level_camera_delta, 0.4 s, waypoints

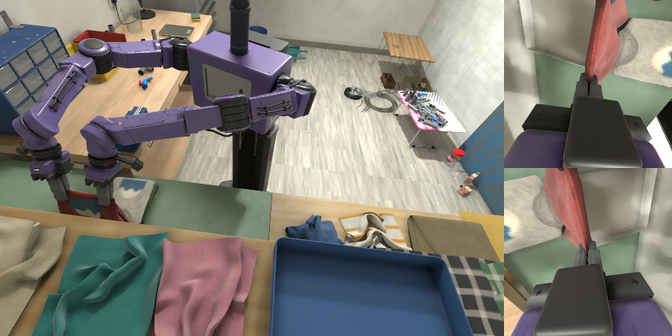R -515 666 435, 5 92 -38, -10 -38 -92, 8. L -389 666 423, -16 92 -36, 10 37 92, 7. Base. Camera 1686, 5 76 65, 100 -6 0

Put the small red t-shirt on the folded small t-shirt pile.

R518589636506500499497 L518589635506500499498 B500500500
